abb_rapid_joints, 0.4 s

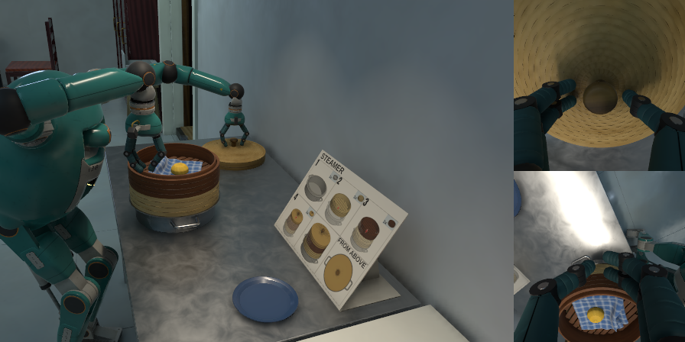R joints 133 93 -88 119 -64 94 54, 403 -281 295, 0 0 -100, -100 1 0, 9, tips 0 -14 145, 12 12 146, -12 13 147. L joints 88 80 -78 66 -80 77 20, 552 504 73, -1 1 -100, 97 26 -1, 57, tips 0 38 145, 12 -37 146, -12 -37 147. Torso joints 420. Base. Camera 730 -1276 764, -3 91 -42, 100 6 6
T_ROB_R: MoveAbsJ [132.6,93.2,-88.5,118.7,-64.1,94.1,54.0], vmax, fine, tool0;
T_ROB_R: g_MoveTo 9.1;
T_ROB_R: Set_thumb [0.0,-13.8,145.4];
T_ROB_R: Set_index [11.5,12.4,146.5];
T_ROB_R: Set_middle [-11.5,12.6,146.7];
T_ROB_L: MoveAbsJ [88.0,80.3,-77.6,66.0,-80.3,77.1,20.2], vmax, fine, tool0;
T_ROB_L: g_MoveTo 57.2;
T_ROB_L: Set_thumb [0.0,37.6,145.4];
T_ROB_L: Set_index [11.5,-36.5,146.2];
T_ROB_L: Set_middle [-11.5,-36.9,146.6];
Set_torso [419.6];
Set_base [0.0,0.0,0.0];

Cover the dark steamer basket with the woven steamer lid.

T_ROB_R: Set_thumb [0.0,-14.0,145.5];
T_ROB_R: Set_index [11.5,12.5,146.2];
T_ROB_R: Set_middle [-11.5,12.3,146.1];
T_ROB_L: g_MoveTo 41.3;
T_ROB_L: Set_thumb [0.0,28.9,145.4];
T_ROB_L: Set_index [11.5,-29.2,146.2];
T_ROB_L: Set_middle [-11.5,-28.3,146.6];
Set_base [0.1,-0.1,0.0];
